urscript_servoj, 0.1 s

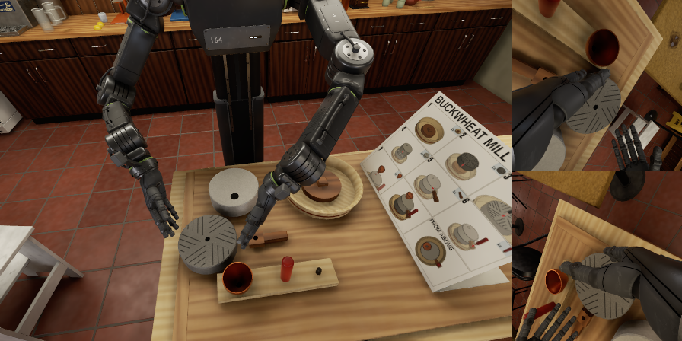R joints 15 38 -22 100 52 -52 122, 569 -190 155, 48 85 -21, 37 -42 -83, 63, tips 61 40 93, 25 112 90, 4 118 96, -14 109 94, -29 94 82. L joints 69 13 -90 52 119 -44 92, 609 -80 164, -11 -98 -15, -31 -11 94, 40, tips 58 -74 73, 29 -121 80, 5 -131 84, -19 -124 78, -41 -103 70. Torso joints 835. Base. Camera 922 -48 633, -68 8 -73, 13 99 -2
servoj([0.2633, 0.6697, -0.3768, 1.7508, 0.9109, -0.9030, 2.1210]) # right
rq_move(57) # right
set_thumb([0.061, 0.040, 0.093]) # right
set_index([0.025, 0.112, 0.090]) # right
set_middle([0.004, 0.118, 0.096]) # right
set_ring([-0.014, 0.109, 0.094]) # right
set_little([-0.029, 0.094, 0.082]) # right
servoj([1.2106, 0.2188, -1.5738, 0.9122, 2.0768, -0.7661, 1.6080]) # left
rq_move(129) # left
set_thumb([0.058, -0.074, 0.073]) # left
set_index([0.029, -0.121, 0.080]) # left
set_middle([0.005, -0.131, 0.084]) # left
set_ring([-0.019, -0.124, 0.078]) # left
set_little([-0.041, -0.103, 0.070]) # left
set_torso([0.835])
set_base([0.000, 0.000, 0.0000])

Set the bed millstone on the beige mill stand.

servoj([0.2629, 0.6696, -0.3767, 1.7509, 0.9107, -0.9021, 2.1207]) # right
rq_move(125) # right
set_thumb([0.059, 0.071, 0.075]) # right
set_index([0.029, 0.119, 0.082]) # right
set_middle([0.005, 0.131, 0.084]) # right
set_ring([-0.019, 0.124, 0.079]) # right
set_little([-0.039, 0.102, 0.072]) # right
rq_move(130) # left
set_index([0.029, -0.123, 0.078]) # left
set_middle([0.005, -0.132, 0.083]) # left
set_ring([-0.019, -0.125, 0.078]) # left
set_little([-0.041, -0.104, 0.069]) # left
set_base([0.000, 0.000, -0.0002])
